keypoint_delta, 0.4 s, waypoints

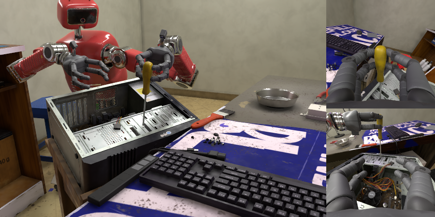R -240 237 1018, 76 31 -57, -63 13 -77, 70, tips 18 -43 146, 18 43 147, -18 43 147, -18 -43 147. L -48 184 858, -31 20 -93, -95 -17 28, 19, tips 19 17 145, 18 -18 145, -18 -17 146, -18 17 145. Camera 1104, -1 33 94, 100 2 0

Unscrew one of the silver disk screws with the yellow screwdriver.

R500501499502499504497500497t500499501i500500500m500500500r500500500 L441495502626524481600513511t500473485i501537479m500537479r501463478
